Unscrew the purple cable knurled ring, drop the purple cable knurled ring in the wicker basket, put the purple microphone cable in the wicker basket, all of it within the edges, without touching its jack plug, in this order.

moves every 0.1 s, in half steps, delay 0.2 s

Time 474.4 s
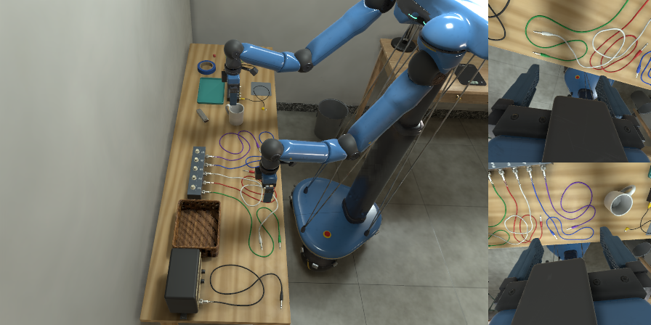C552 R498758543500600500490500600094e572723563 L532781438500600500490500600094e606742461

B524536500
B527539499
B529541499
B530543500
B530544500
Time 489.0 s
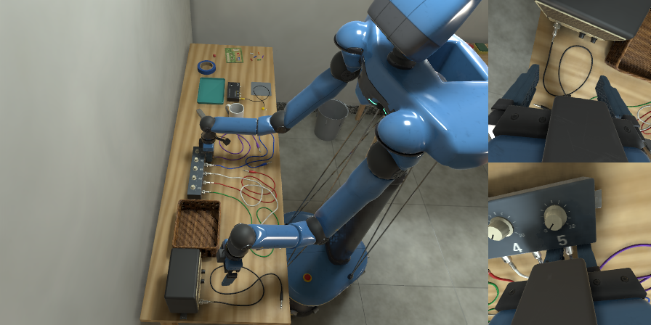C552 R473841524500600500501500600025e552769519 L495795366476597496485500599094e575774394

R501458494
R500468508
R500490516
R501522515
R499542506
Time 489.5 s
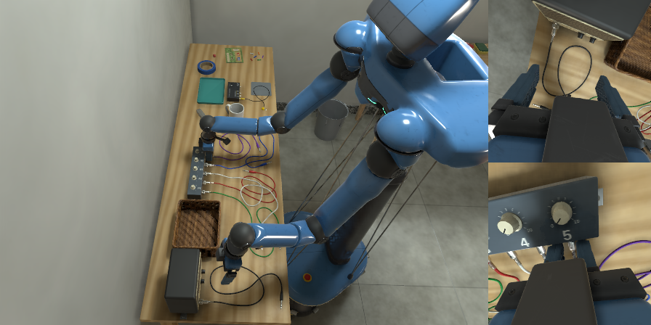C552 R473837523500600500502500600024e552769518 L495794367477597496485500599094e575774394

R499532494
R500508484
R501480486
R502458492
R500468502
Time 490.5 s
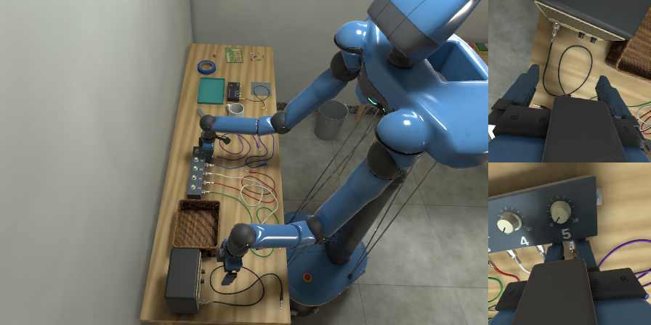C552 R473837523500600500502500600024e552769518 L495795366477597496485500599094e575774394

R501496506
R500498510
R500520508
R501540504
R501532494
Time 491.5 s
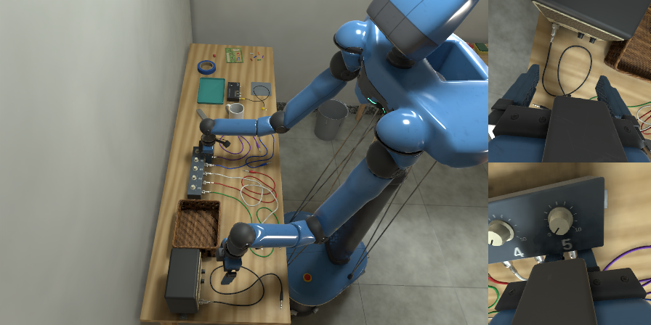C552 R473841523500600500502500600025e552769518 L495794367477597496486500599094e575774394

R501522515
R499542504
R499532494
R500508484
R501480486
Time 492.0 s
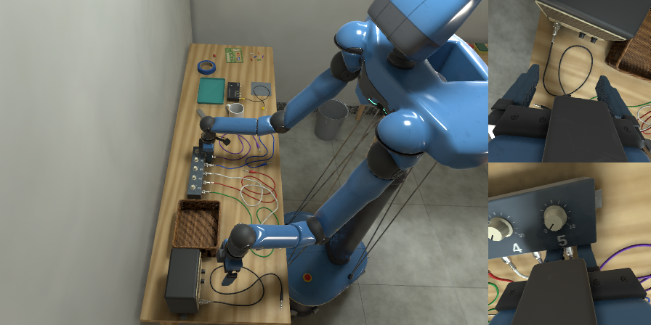C552 R473842524500600500501500600025e551769519 L495795366476597496485500599094e575774394

R501458494
R500466508
R500490516
R501522515
R501542506
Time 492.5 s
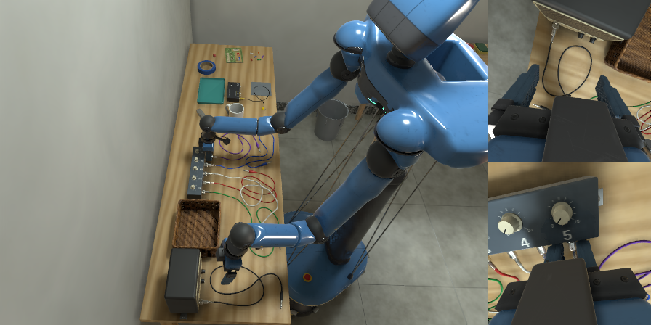C552 R473837523500600500502500600024e552769518 L495794366477597496485500599094e575774394

R499532494
R500508484
R501480486
R502460492
R500468502
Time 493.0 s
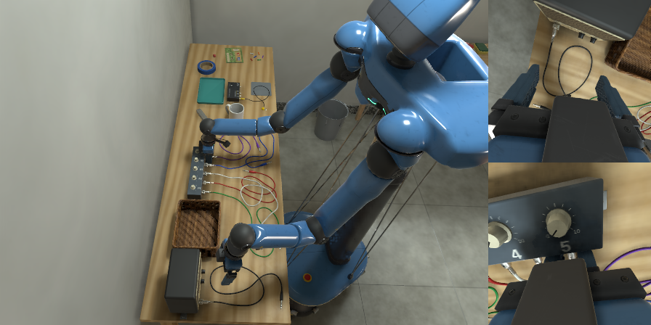C552 R473843523500600500502500600025e551769518 L495795366477597496485500599094e575774394

R501488506
R501498506
R499502504
hold
hold
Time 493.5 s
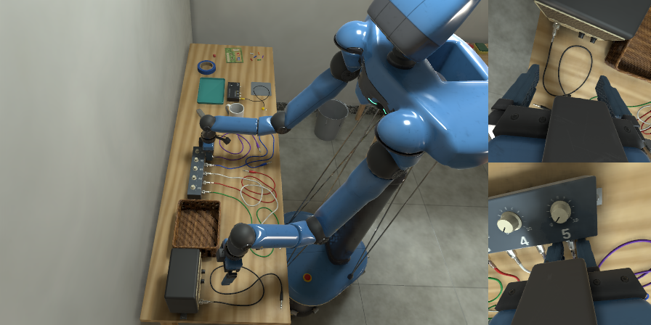C552 R473837523500600500502500600024e552769518 L495795366477597496485500599094e575774394

R501496506
R502500511
R501520506
R501540504
R501532494
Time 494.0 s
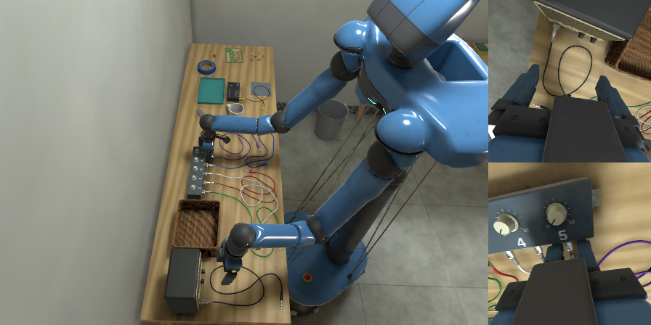C552 R473837524500600500501500600025e552769519 L495795366477597496485500599094e575774394

R500510484
R501480486
R501458494
R500468502
R501488506
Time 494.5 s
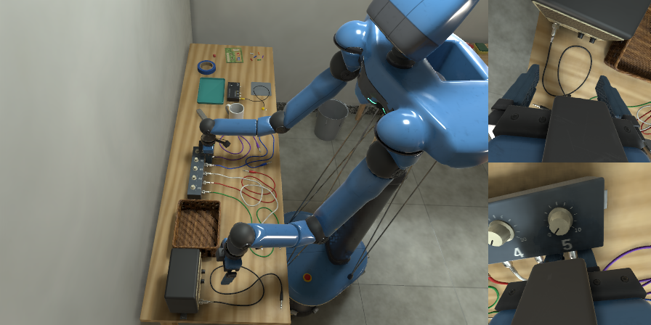C552 R473841523500600500502500600024e552769518 L495794367477597496486500599094e575774394

R501500506
hold
hold
hold
R502506498474502523503
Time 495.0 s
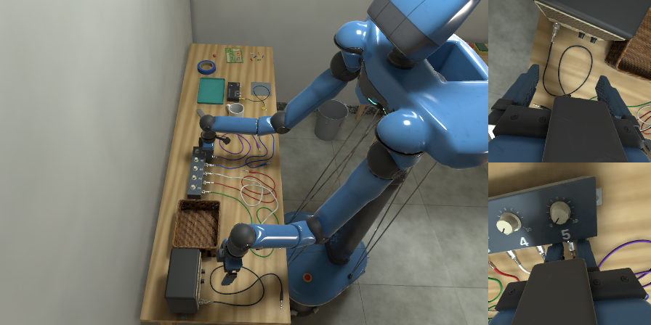C552 R473837523500600500502500600024e552769518 L495795366477597496485500599094e575774394

R505508495449506544500
R507504497439506533500
R502498498438502512500 L502498502500500502500
R498498498438500502503
R498500498442500501500 L498502500
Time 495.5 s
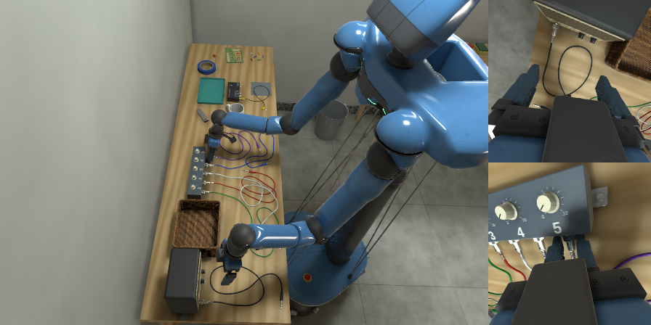C552 R474839523480594471502530595024e563775523 L495794366476597496485500599094e575774394

R498498498465502502500
R500496500
R502496498498500500500
hold
hold
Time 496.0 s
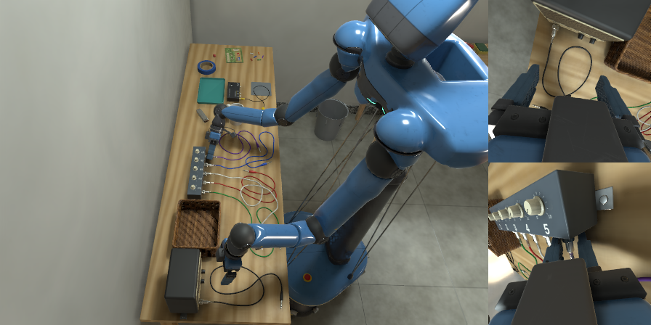C552 R473838522478575438501564577027e558771531 L495795366476597496485500599094e575775394

R500502502502500500473
hold
R500500500500500500500
hold
hold
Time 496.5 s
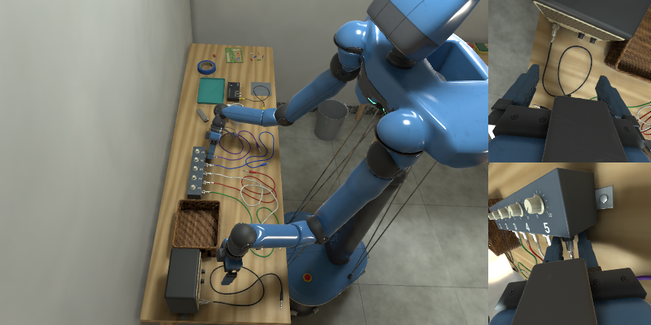C552 R474838522478575438501564577024e558771532 L495795366476597496485500599094e575775394

hold
hold
hold
R502502502535500500500
R503504503568500497500
R505504505584500499500
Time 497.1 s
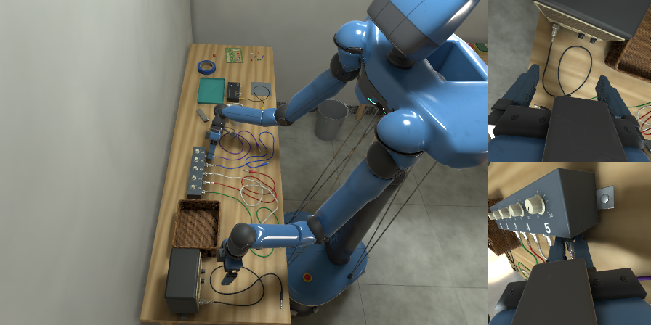C552 R473838522478577440501562579018e558771532 L495795366476597496485500599094e575775394

R507504506591498498500
R507502506595498499500
R506502508595498499500
R506500508591498498500
R507498506587500497500
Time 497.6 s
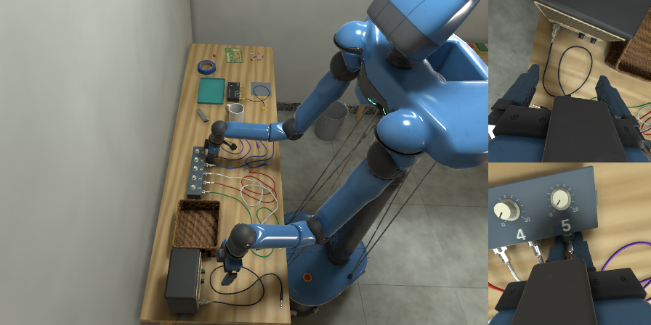C552 R474839524479596519502481598018e566776516 L495795366476597496485500599094e575775394

R505496503570500498500
R504496501537500498500
hold
hold
hold
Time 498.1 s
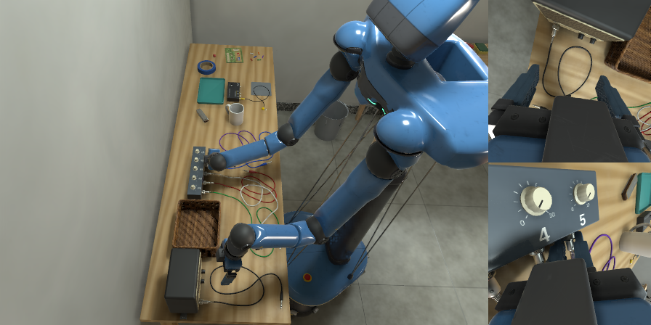C552 R474838525480569570502429571018e559772504 L495795366476597496486500599094e575775395

hold
hold
R502498500502500500510
R500498500502500500508
hold
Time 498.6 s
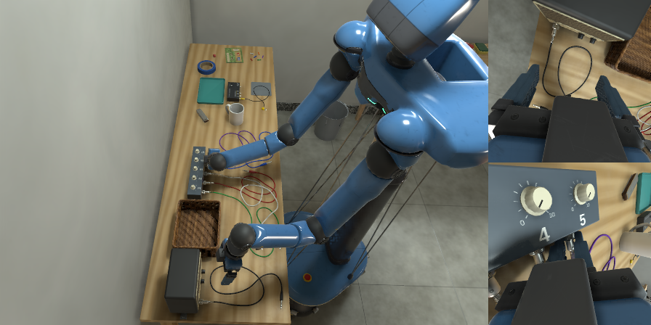C552 R474838525480569569502430571018e559772504 L495795366476597496485500599094e575775394

R500498500494500499500
R498502498464500498500
R498506498432500501500
R499504496414500501500
R501502494405500501500
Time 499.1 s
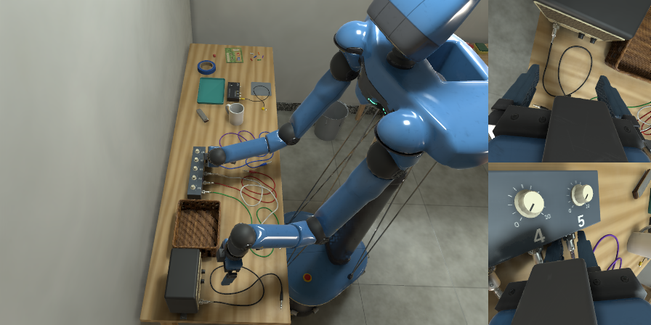C552 R474839524480581556501443582026e561773506 L495795366476597496485500599094e575775394

R499500494401500502500
R499498494401500502500
R497496493405500501500
R499496494412500500500
R501496496430500502500
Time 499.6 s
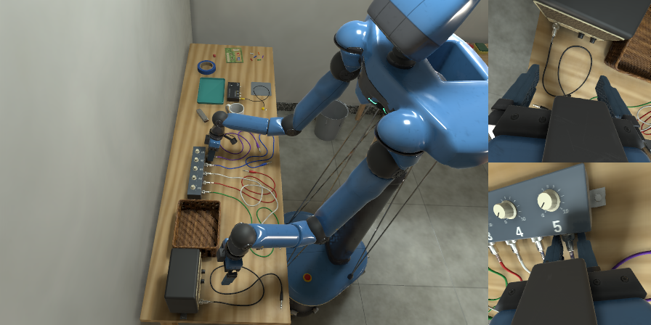C552 R474839523479594473502528596026e565775521 L495795366476597496485500599094e575775394

R500496500463500502500
hold
hold
R500498498500500500474
hold
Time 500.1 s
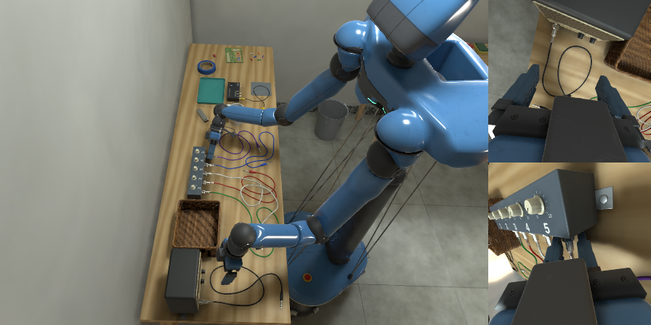C552 R473838522478575438501564577026e558771532 L495795366476597496485500599094e575775394

hold
hold
hold
hold
R502502502535500500500
R503504505568500499500
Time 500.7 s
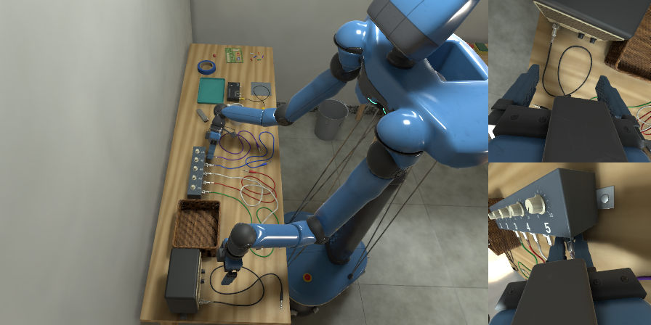C552 R474838522478575437501564577018e558771532 L495795366476597496485500599094e575775394

R505504505584500499500
R507504506591500498500
R507502506595500499500
R507502506595498497500
R506500508591498496500
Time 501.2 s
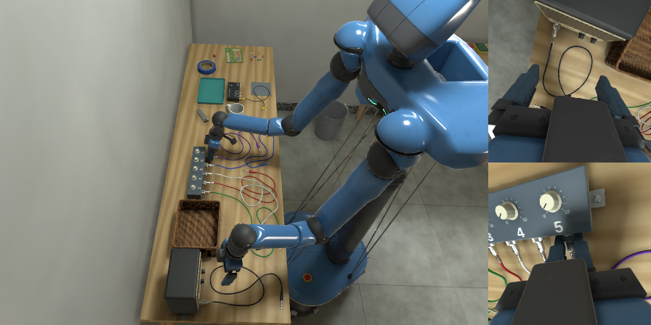C552 R474839523479597492502509600018e565776519 L495795366476597496485500599094e575775394

R506498508587498497500
R505496505570498498500
R506498501537500498500
hold
hold
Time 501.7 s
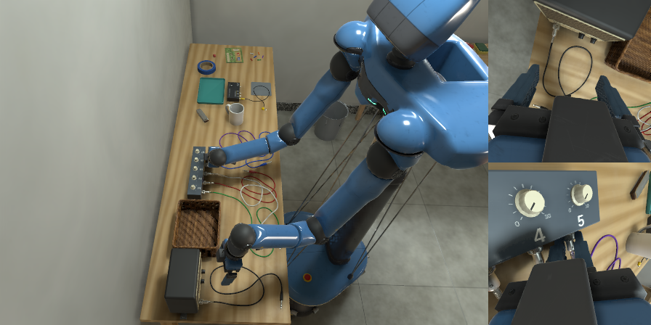C552 R474838525480572566501432574018e560773505 L495795366476597496485500599094e575775394

R506498501500500500500
hold
hold
R504498501500500498510
R502498500500500498508
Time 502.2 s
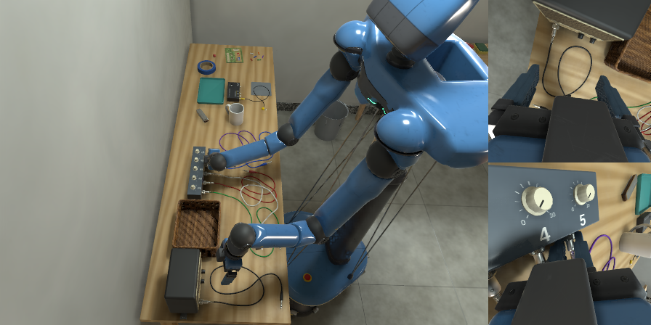C552 R474838525479569569501429571018e559772504 L495795366476597496485500599094e575775394

hold
R500500500494500501500
R500504500465502500500
R500504498433502499500
R499502496414500501500
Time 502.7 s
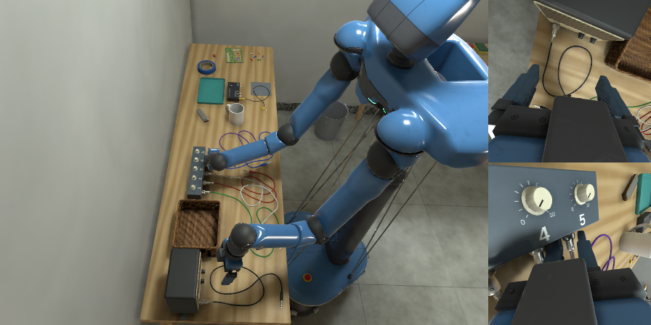C552 R474838525480571568501431572026e560772505 L495795366476597496485500599094e575775394

R499502494405500503500
R499502494403500502500
R499498494401500502500
R499496494405500501500
R497496493412498500500
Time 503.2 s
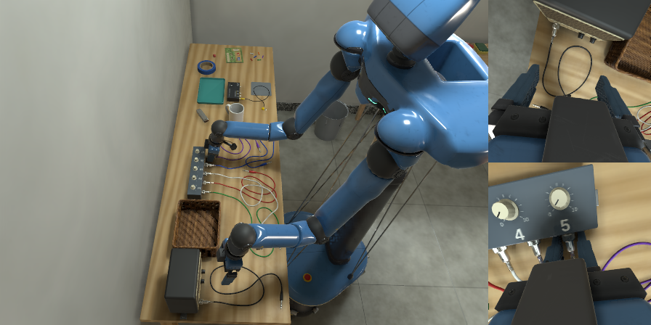C552 R474839523479598500502501600026e565776518 L495794366476597496485500599094e575775394

R499494496430500502500
R500494500463502502500
R502498500488500499500
hold
hold
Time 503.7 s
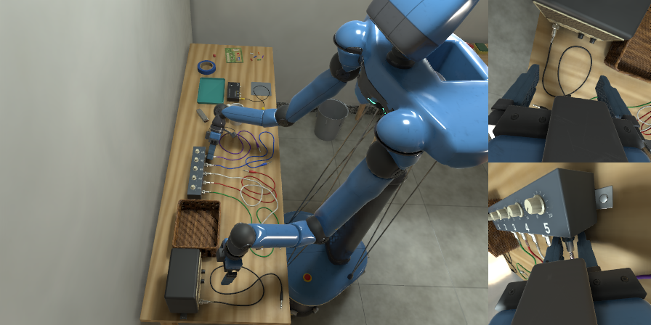C552 R473838522478576438502564577026e558771531 L495795367476597496485500599094e575775394

R500498500500500500474
hold
hold
R500500500
hold
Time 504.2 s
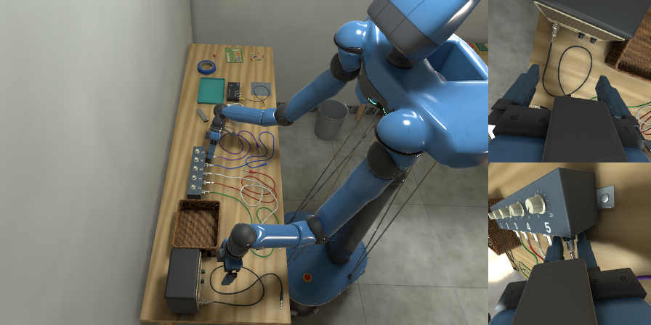C552 R474838522479575437501564577019e558771532 L495795366476597496485500599094e575775394

hold
hold
hold
R502504500535500500500
R503504503570500500500
R505504505586500499500
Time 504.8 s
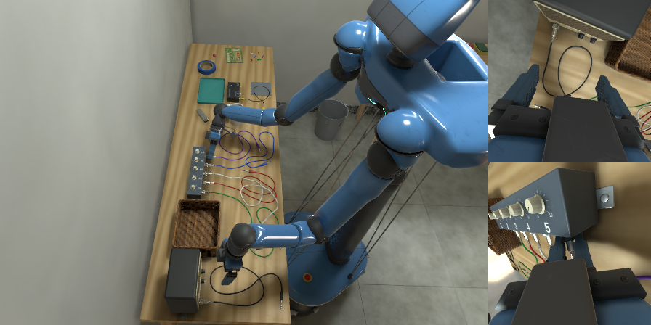C552 R474838522479577439501562578018e558771532 L495795366476597496485500599094e575775394

R507504506591498498500
R507504506593498499500
R500498508598500500500
R501496506597500499500
R499492504590500500500
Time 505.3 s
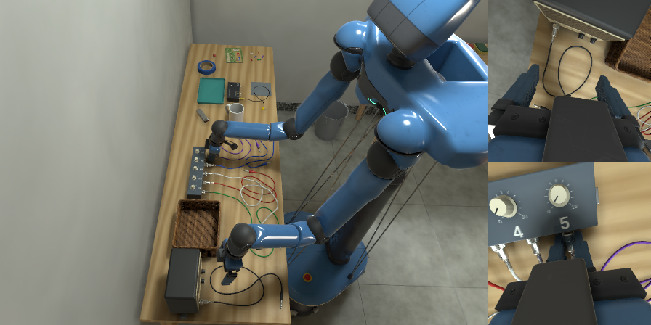C552 R475839524480597517501483599018e566776516 L495795366476597496485500599094e575775394

R498492502574498500500
R498492500541498501500
hold
hold
R502500500500500500500
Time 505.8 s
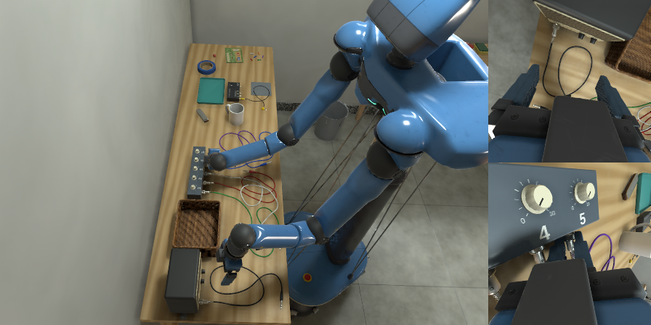C552 R474838525480569569501429571018e560772504 L495795366476597496485500599094e575775394

hold
hold
R502500498
R508500500
R518498500
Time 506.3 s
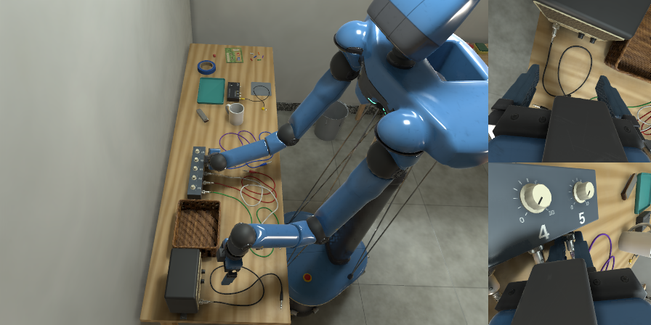C552 R474838525480569569501429571018e560772504 L495795366476597496485500599094e575775394

R525482499494500501500
R527464498485500501500
R522444495469500499500
R514428493453498500500
R505414489442496501500
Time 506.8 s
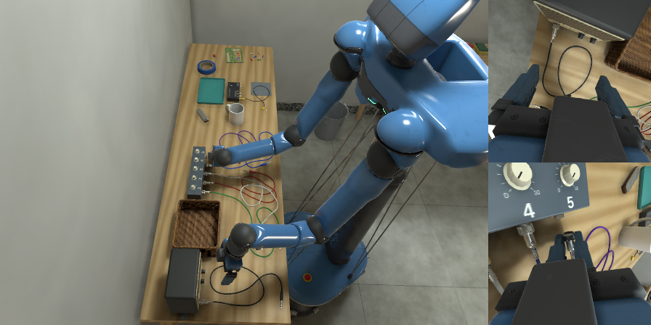C552 R480833524480575563501436577018e567776506 L495795366476597496485500599094e575775394

R501406486440496501500
R499394485443494506500
R496382483452492514500
R497374479464492523500
R497372479477492530500
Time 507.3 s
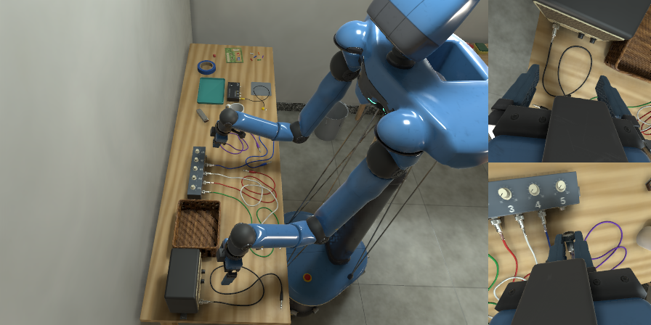C552 R481807520474595517498482598018e572778514 L495795366476597496485500599094e575775394

R497372479488490534500
R496372474495490538500
R493372468499490539500
R491374459502486537500
R491378451502484535500
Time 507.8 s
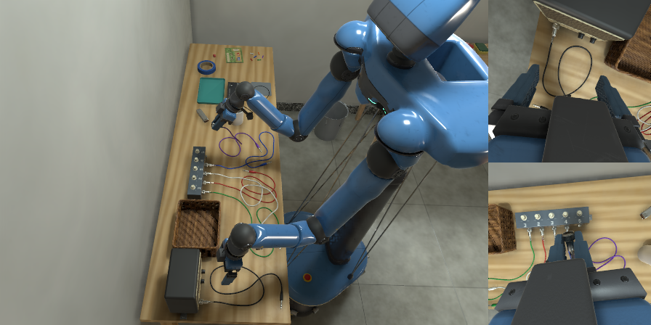C552 R481772514445584499491495600018e571778515 L495795366476597496485500599094e575775394

R491384441503482533500
R489388430504478530500
R489396424504476526500
R488412409507472522500
R485430394511468515500
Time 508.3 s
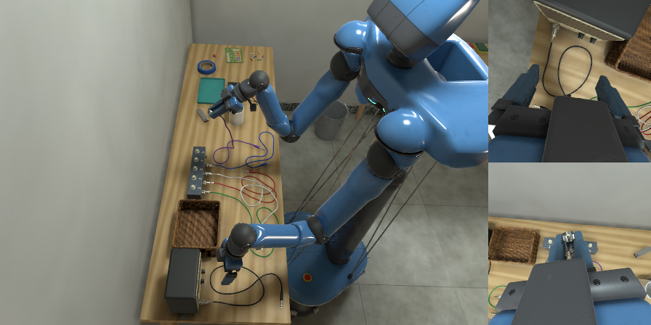C552 R478740498423564490477487596018e562774510 L495795366476597496485500599094e575775394

R484458383513466505500
R485486378517464496500
R485512376519464490500
R485530378520466484500
R487544384521468480500
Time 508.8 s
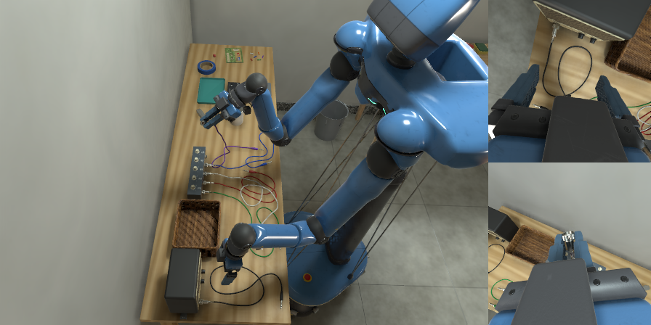C552 R474728468426561474449474582018e550765497 L495795366476597496485500599094e575775394

R488554389521468478500
R489566395521470478500
R489580405521474478500
R490596420521478478500
R492606435519482478500
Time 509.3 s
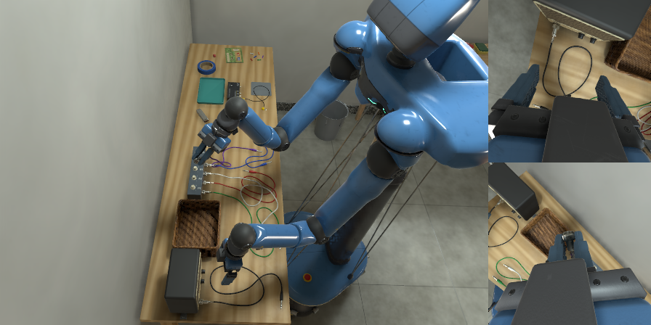C552 R470743437448580469423472557018e545757483 L495795366476597496485500599094e575775394

R495614450517486479500
R496620462515490481500
R496624470515492481500
R496624472515492481500
R498616475514492483500
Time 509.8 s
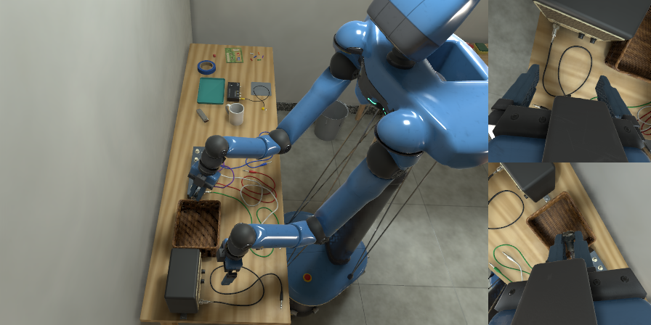C552 R468773421469593478411480541018e545753476 L495795366476597496485500599094e575775394

R497608477514494485500
R498586483511496488500
R498562489506498491500
R501534496503498495500
R502512500
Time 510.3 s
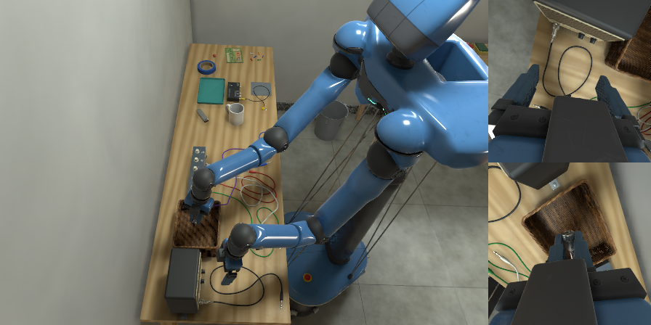C552 R467800414484598489406489533018e541743470 L495795366476597496485500599094e575775394

hold
hold
R500500502
hold
hold
R498500502
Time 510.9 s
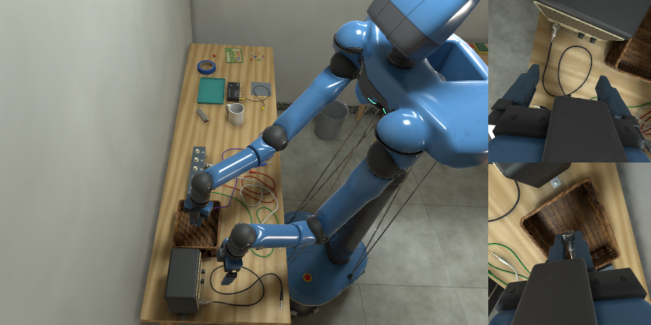C552 R467803414486598489406490533018e539740468 L495795366476597496485500599094e575775394

hold
hold
hold
R502524500495500505500
R502550500491500512500
R500570500488500516500
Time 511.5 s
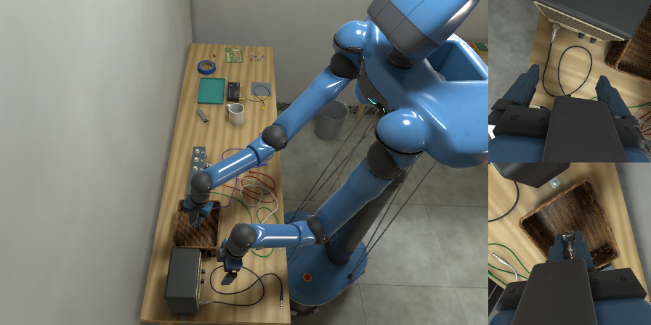C552 R467803414486598489406490533018e539740468 L495795366476597496485500599094e575775394

R498576500486500517500
R500582500485500519500
R500578500485500519500
R502562500488500516500
R500542500491500510500
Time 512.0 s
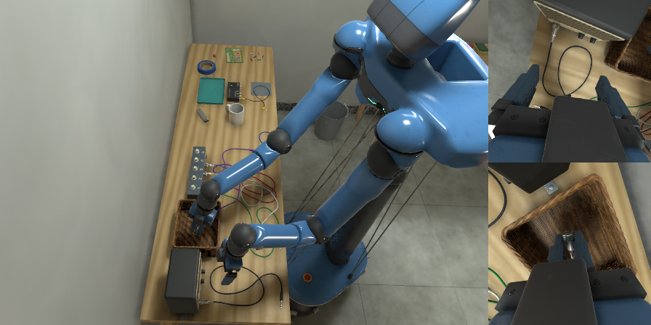C552 R467822414473594479408481534018e545751474 L495795366476597496485500599094e575775394

R500522500
hold
hold
hold
hold
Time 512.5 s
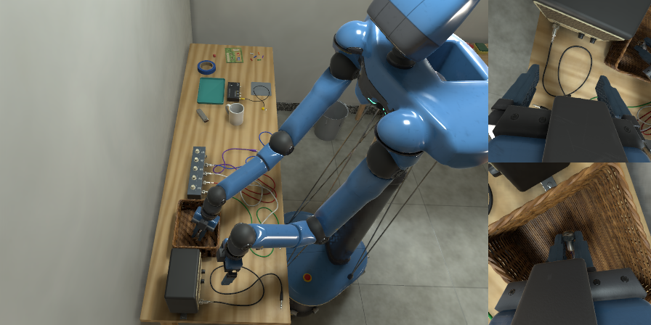C552 R467832414465590473410476536018e548755476 L495795366476597496485500599094e575775394

hold
R502498498
hold
hold
hold
R500500500500500500512
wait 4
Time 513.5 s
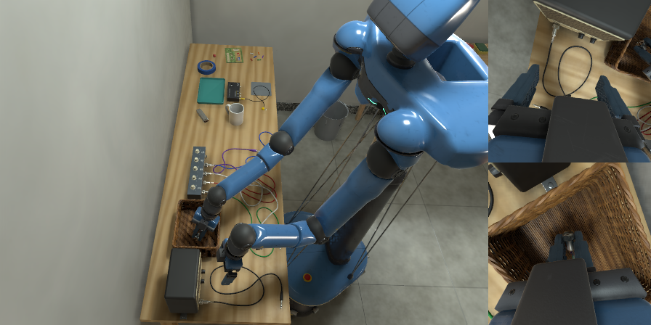C552 R467832414465590473410476536023e548755476 L495795366476597496485500599094e575775394

hold
hold
hold
hold
R501474504500500498492
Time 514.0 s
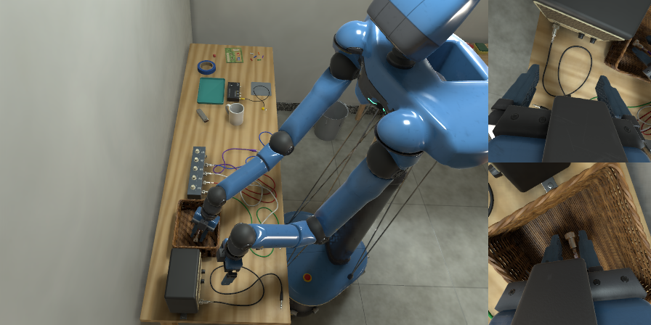C552 R467832413465590473410476536030e548755476 L495795366476597496485500599094e575775394

R504446511503502497500
R505422524504508493500
R508410539505516489500
R512426566504536484500
R514452589500554482500
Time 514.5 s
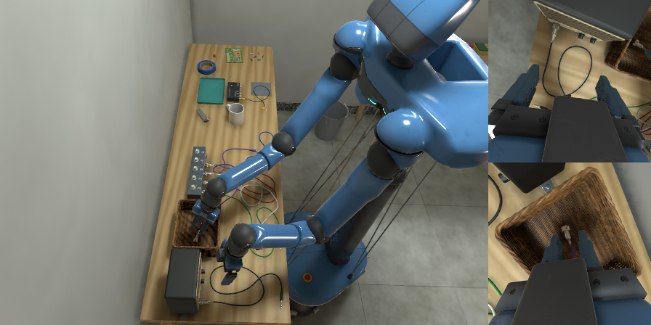C552 R468819417468592476410479539027e550758478 L495795366476597496485500599094e575775394

R518476601498564481500
R519490605496566481500
R519496605496566481500
R519496605498568481500
R522496603498568481500
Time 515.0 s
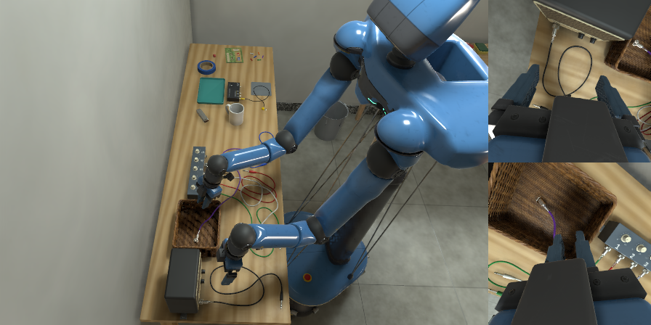C552 R472809442475596489440493579022e554765487 L495795366476597496485500599094e575775394

R522496603498568481500
R522496603498568481500
R520498601496568481500
R520506601497568485500
R522514601499568487500
